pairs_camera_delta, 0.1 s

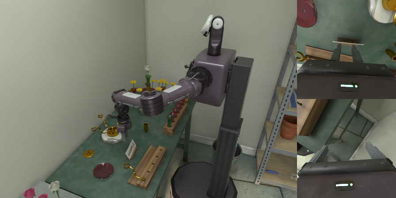R 365 -147 1992, -34 86 39, -26 -48 84, 110. L -140 231 1291, 4 86 50, 23 -50 84, 30. Base. Camera 984, -3 -86 -51

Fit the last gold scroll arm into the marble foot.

R: position x=+0 y=+0 z=+0 | L: position x=+22 y=+23 z=-41 rotation rx=-0.1 ry=+1.9 rz=+0.5
